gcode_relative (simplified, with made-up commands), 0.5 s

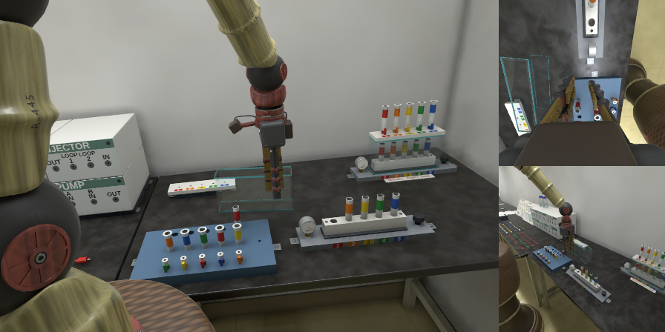R 389 -420 950, 0 -2 -100, -96 29 0, 30. Base. Camera -278 -142 1352, 86 -28 -43, -35 -93 -9

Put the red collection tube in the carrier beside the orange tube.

G91 G1 X41.4 Y80.2 Z-9.6 A0.3 B-0.2 C0.0 S29.9
